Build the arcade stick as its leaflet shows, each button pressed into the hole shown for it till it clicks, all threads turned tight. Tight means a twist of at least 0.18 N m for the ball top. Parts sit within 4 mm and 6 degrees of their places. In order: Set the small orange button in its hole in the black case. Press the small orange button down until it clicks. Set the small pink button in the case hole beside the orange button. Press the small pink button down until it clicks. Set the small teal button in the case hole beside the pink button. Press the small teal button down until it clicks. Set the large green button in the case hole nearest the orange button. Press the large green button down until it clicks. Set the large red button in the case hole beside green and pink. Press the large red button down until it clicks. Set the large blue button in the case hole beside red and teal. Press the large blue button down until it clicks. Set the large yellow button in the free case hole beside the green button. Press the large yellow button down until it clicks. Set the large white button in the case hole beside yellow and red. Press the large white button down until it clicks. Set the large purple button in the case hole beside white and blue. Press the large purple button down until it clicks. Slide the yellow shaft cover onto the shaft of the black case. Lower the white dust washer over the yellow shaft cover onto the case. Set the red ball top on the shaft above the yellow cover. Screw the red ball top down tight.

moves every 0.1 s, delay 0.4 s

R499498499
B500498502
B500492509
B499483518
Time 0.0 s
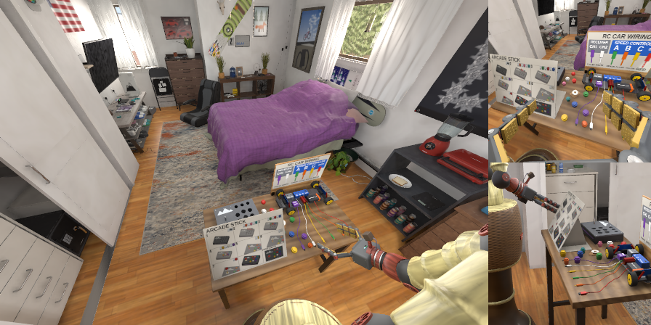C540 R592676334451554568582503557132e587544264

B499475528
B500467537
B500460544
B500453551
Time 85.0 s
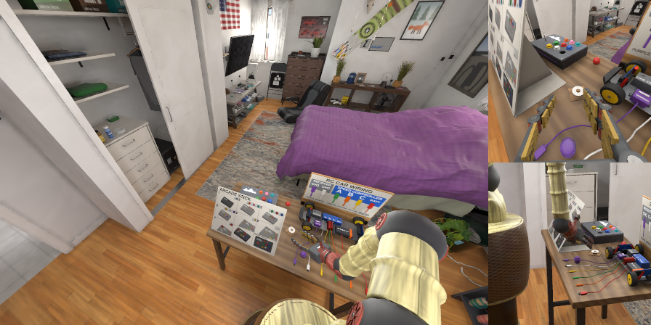C540 R579729350467559573591500541060e593585286

hold
hold
hold
R499505499500500500487
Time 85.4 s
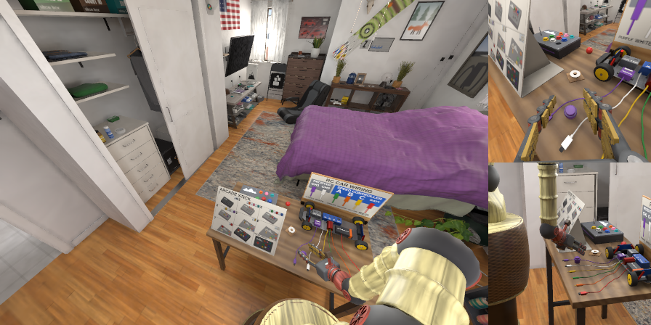C540 R584732338470559574593500537060e598587280

R499512499
R499517500
R498518500
R498515499
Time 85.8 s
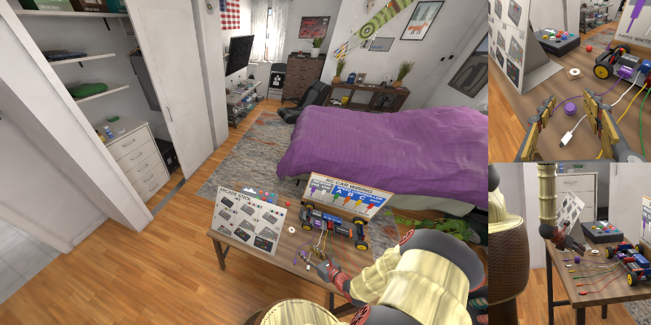C540 R584732337470560574593500538060e598587280

R499511499500500500470
R499506498
R500502499
hold
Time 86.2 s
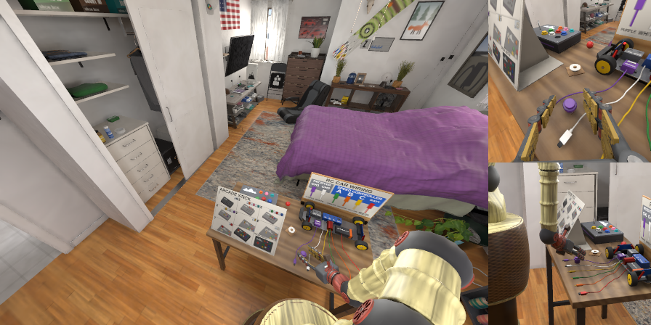C540 R583739337470560574593500538056e600595282

hold
hold
R497491505500500499495
R494482512
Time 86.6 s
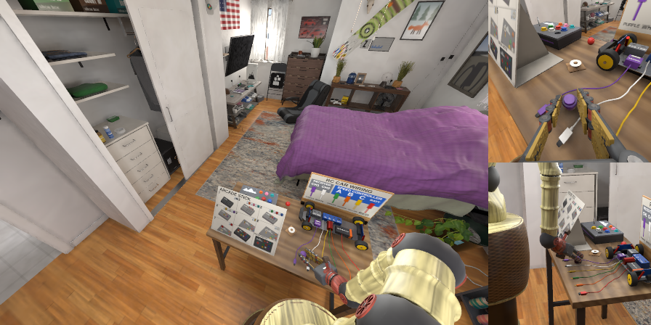C540 R584742337469560574593500538033e601596283

R489475526500498500500
R485474538501496500500
R482478547501492500500
R480483550501490500500
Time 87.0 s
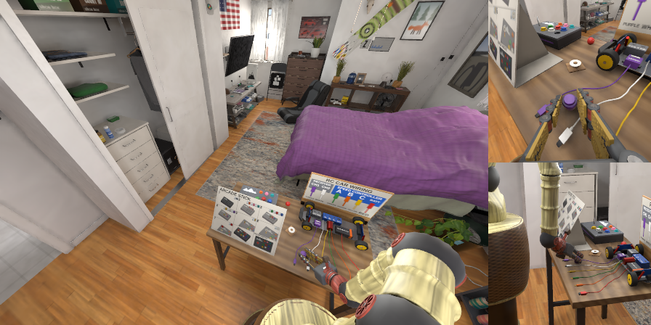C540 R583740339470560574593500538033e598593284

R480487552500489501500
R480489551500489501500
R480490552501489500500
R479490551501489500500
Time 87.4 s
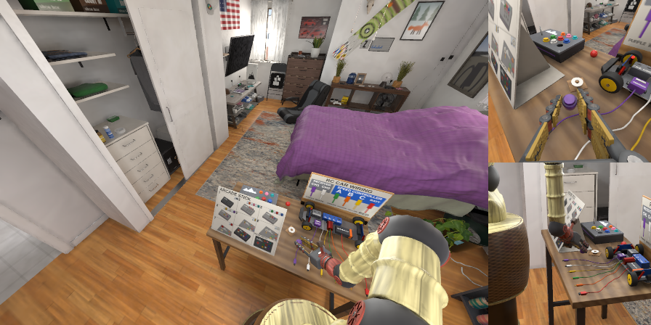C540 R577731355464560571589500545032e589586294

R478491551501489500500
R476491551501488500500
R473491549501489500500
R470491546501492500500
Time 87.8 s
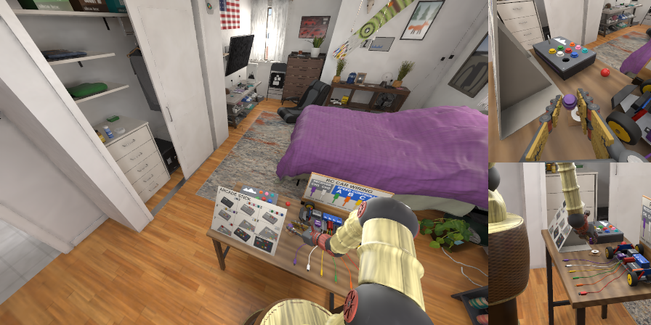C540 R568727377453560565581500559032e584587305

R465493537501493500500
R462496528501493500500
R469499518
R479502511500499500500
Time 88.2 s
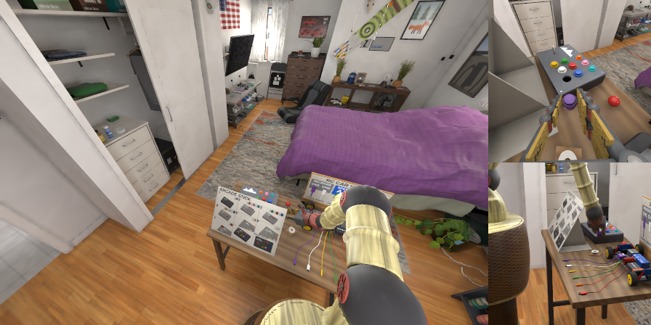C540 R558724398443560556571500571032e578590316

R490501505
hold
hold
hold
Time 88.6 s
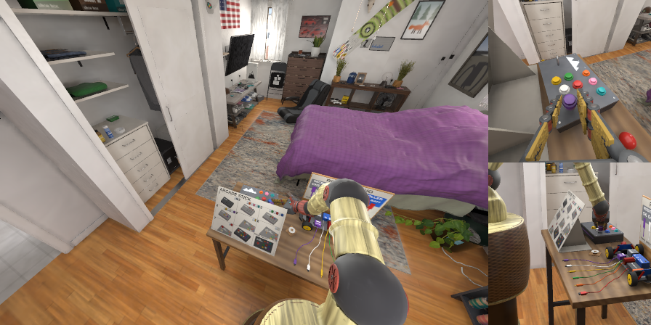C540 R545724409439560552565500576032e571592321

R501505498
R501510498
R500512498
R500509499
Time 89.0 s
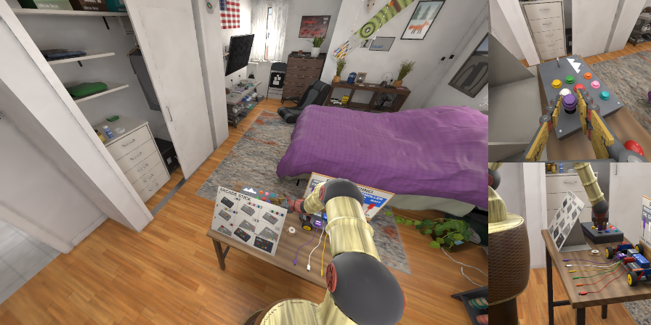C540 R543724410439560552565500576032e571592322

R500504499
R500501499500500500510
R500499498500500500508
hold
